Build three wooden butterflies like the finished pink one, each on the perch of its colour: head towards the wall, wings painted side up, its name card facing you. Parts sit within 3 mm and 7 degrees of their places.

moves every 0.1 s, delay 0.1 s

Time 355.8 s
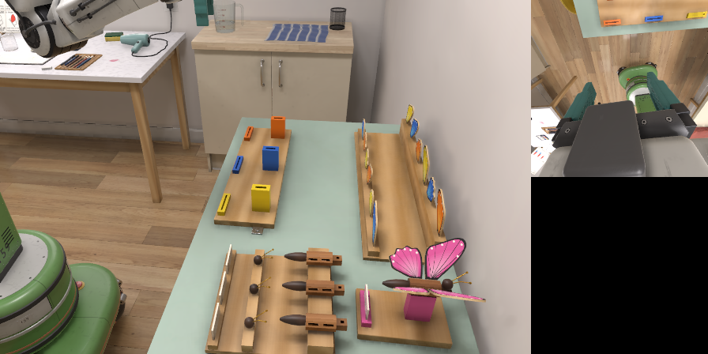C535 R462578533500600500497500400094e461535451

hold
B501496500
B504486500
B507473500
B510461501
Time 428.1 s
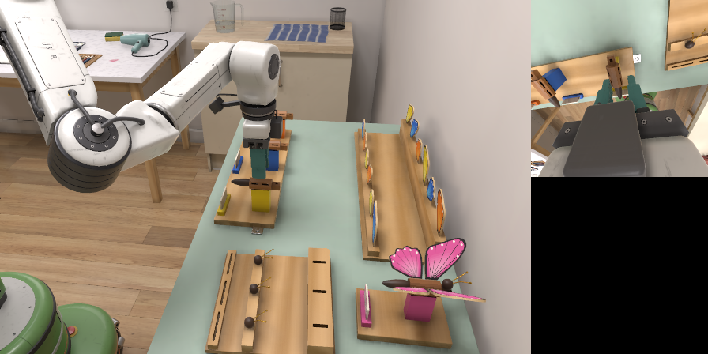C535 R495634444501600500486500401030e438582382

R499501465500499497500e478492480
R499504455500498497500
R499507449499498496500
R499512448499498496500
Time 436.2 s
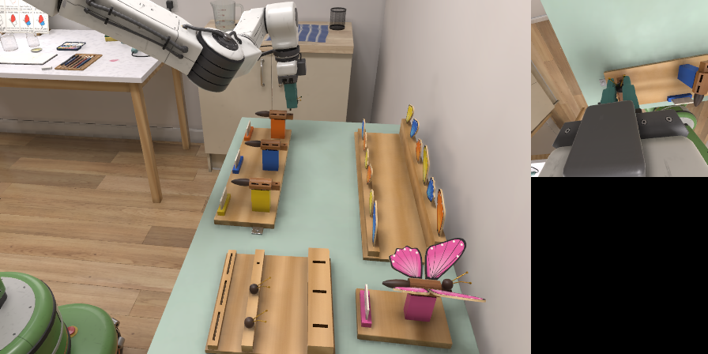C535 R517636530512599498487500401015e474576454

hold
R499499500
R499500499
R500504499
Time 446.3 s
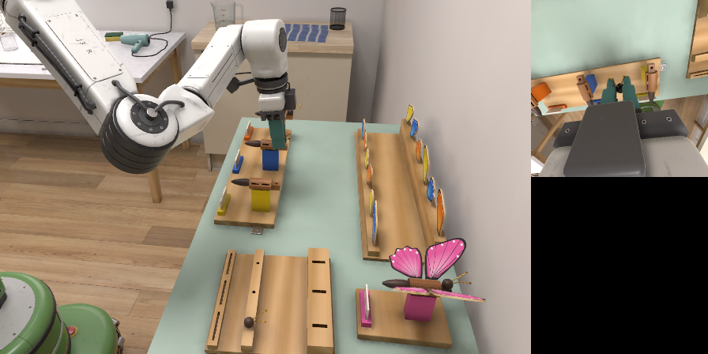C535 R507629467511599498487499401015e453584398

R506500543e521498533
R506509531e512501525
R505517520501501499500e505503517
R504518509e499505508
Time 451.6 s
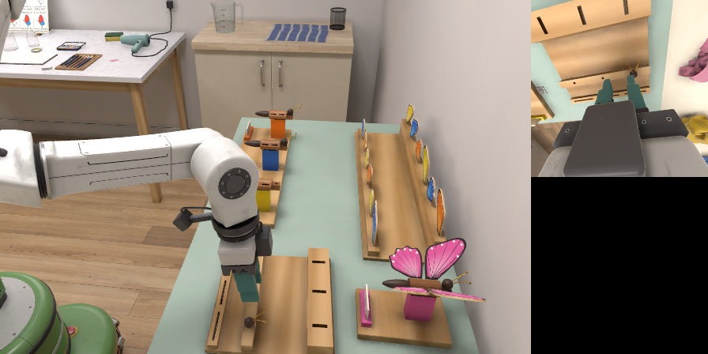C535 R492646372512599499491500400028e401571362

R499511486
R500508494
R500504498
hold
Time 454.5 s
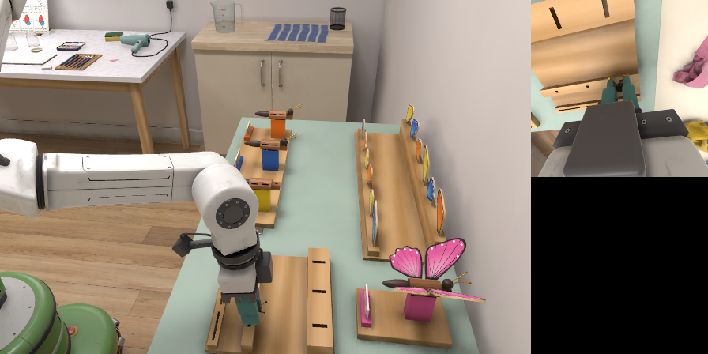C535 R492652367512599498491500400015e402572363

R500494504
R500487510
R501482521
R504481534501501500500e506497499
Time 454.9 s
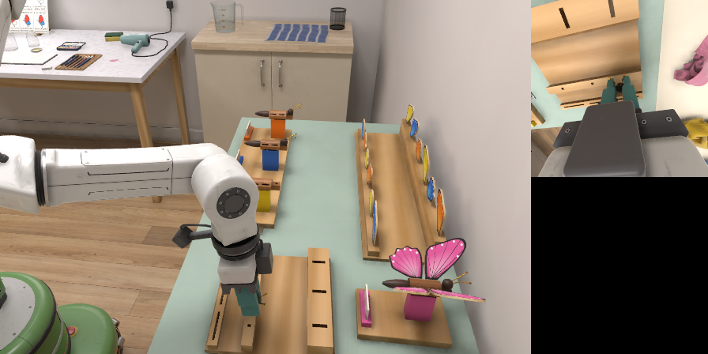C535 R492649370512599498491499400015e402572363

R506482544
R507484548
R507485551500501500500
R508486551
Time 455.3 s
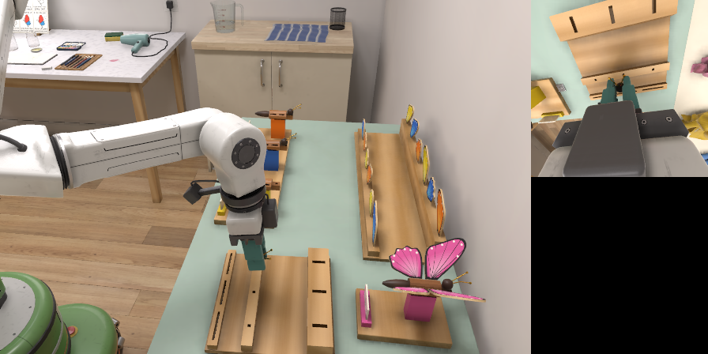C535 R495641389512599499490500401015e405572363

R508488551e526506509
R508488551500501500500e528506510
R507488551e530507513
R507489551
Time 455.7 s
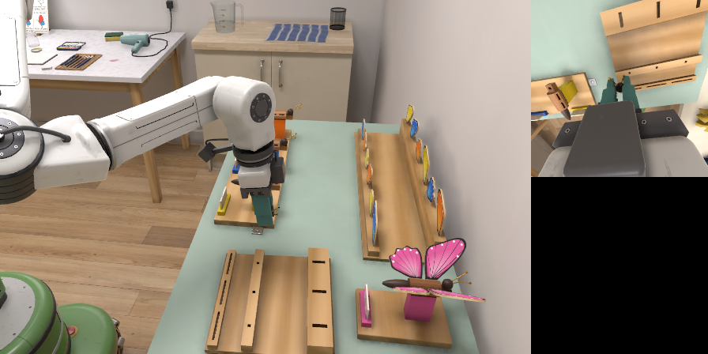C535 R499636411512599498488500401015e416575367

R508490551500501500500
R509491550
R508494548e532506522
R507497543e528505521
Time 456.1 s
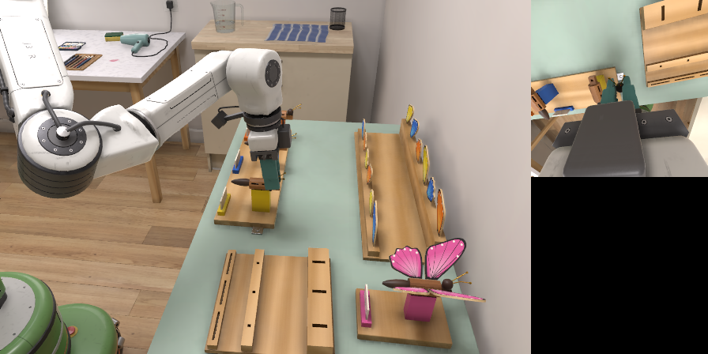C535 R502632433512599498487499401015e430580375

R506503533501501500500e521506519
R505508524
R504510512
R502510504
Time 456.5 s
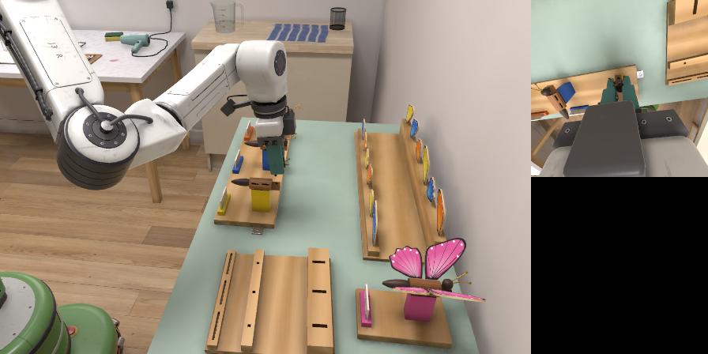C535 R505634446512599498486500401015e440582383

R500507500
hold
hold
hold
R500504500
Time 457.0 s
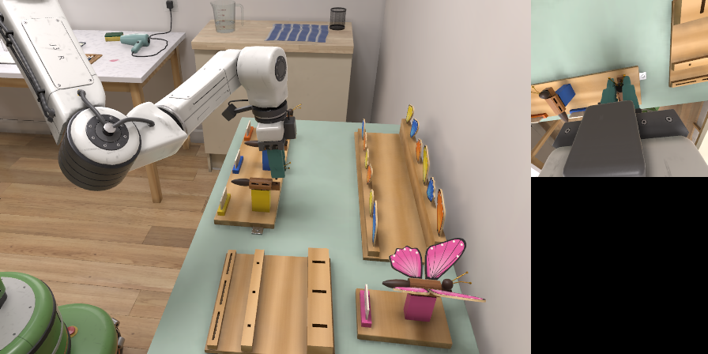C535 R505636446512599499486500401015e440583385

R500509500
R500510500
R500507500
R500504500501499500500
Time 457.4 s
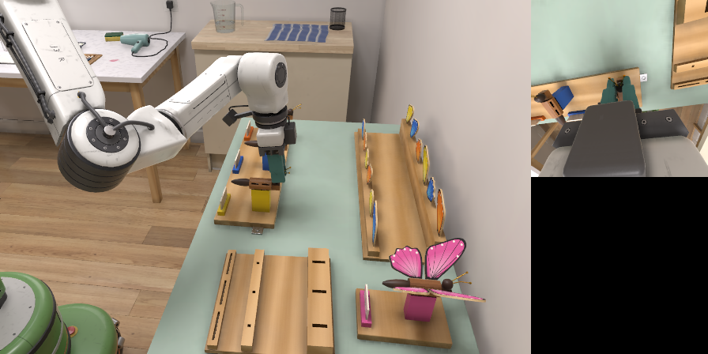C535 R505639446512599499486500401015e439584385

R500503500502499500500
R500503500502499500500
R500503500
hold
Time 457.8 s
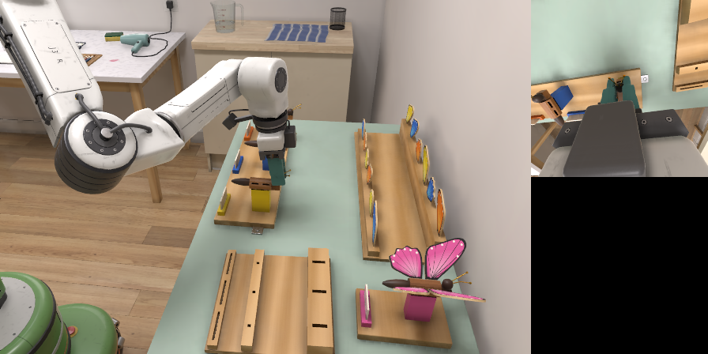C535 R505641446512599501488502401015e438585385

hold
hold
R500500500500500500513
hold
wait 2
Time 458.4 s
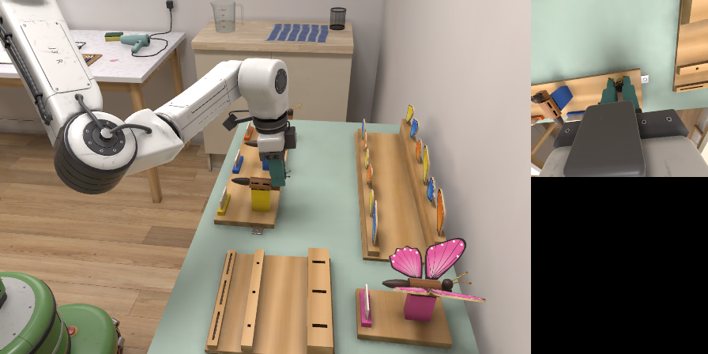C535 R505641446512599501488502401015e438585385

hold
hold
hold
hold
R499496500
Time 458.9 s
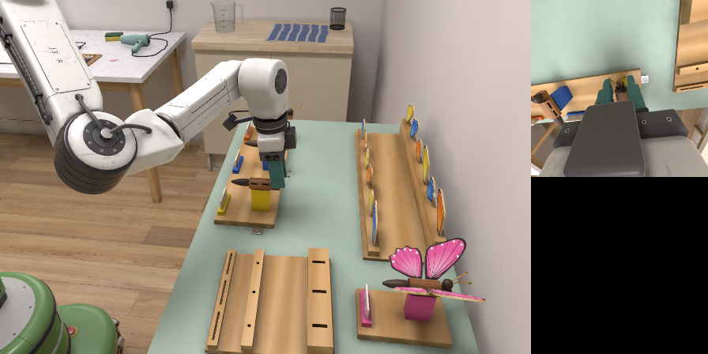C535 R505641446512599501488502401028e438585385

R499491500
R498483499
R497473499e504489493
R497467499e507486492
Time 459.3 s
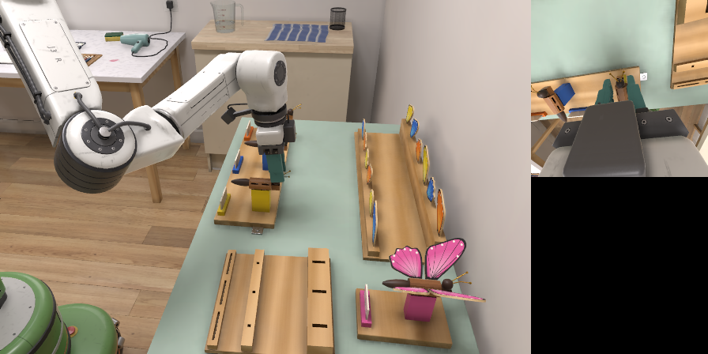C535 R505636446512599501487503401028e438584384

R497464500
R498467501
R499471500e509485494
R500479500e510480491
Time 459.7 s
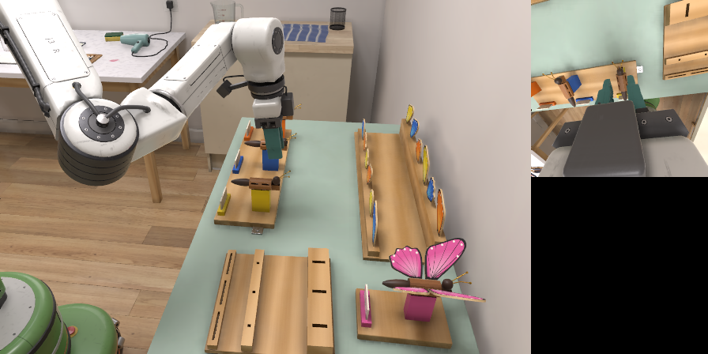C535 R504622446512599501488503401028e441579382

R500485500e509481492
R500491500e505488495
Re502494497
hold
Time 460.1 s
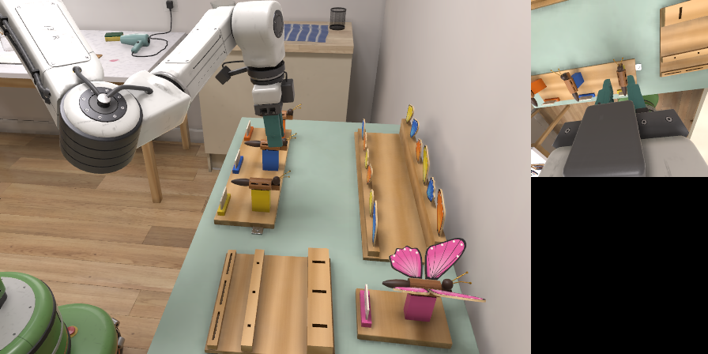C535 R504616446512599501488502401028e445572379

hold
hold
B502502500
B507508500
B514516500
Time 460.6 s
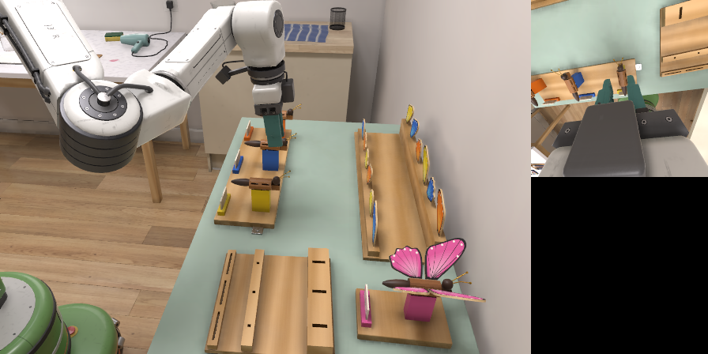C535 R504616446512599501488503401028e445571379

B521524500
R500500501 B527530500
B531534500
B533537500
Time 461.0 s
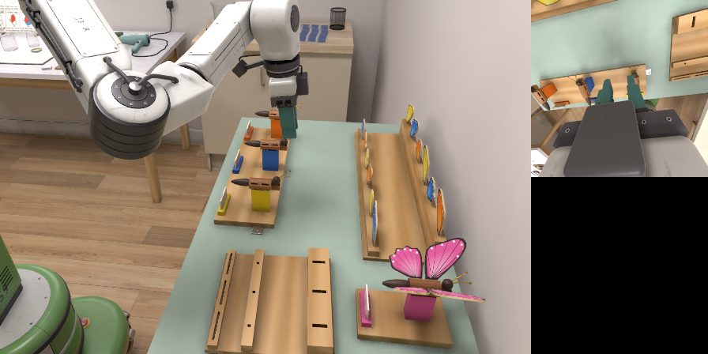C535 R513616456512599501488503401028e454571388

B533538500
B532536500
B529532500
B525527500
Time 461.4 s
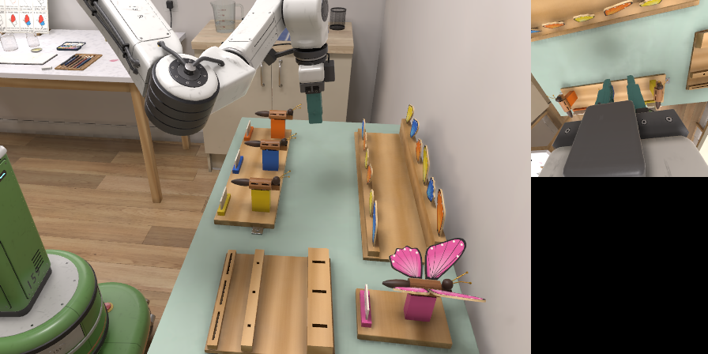C535 R528616472512599501488502401028e469571404

B519521500
B512513500
B504505500
hold
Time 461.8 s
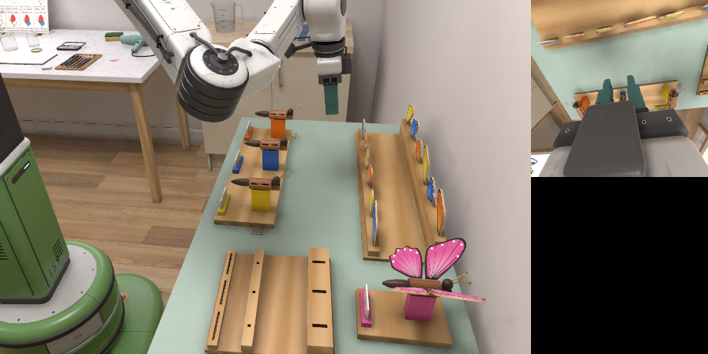C535 R537616481512599501488502401028e478571414

hold
hold
hold
R501499500500500500512
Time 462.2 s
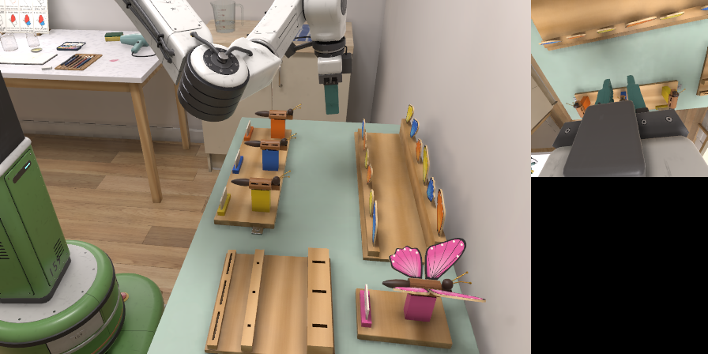C535 R537616481512599501488502401028e478571414

R506497498500500501500
R513496496500500503500
R524502494500500506500
R534512492500500508500
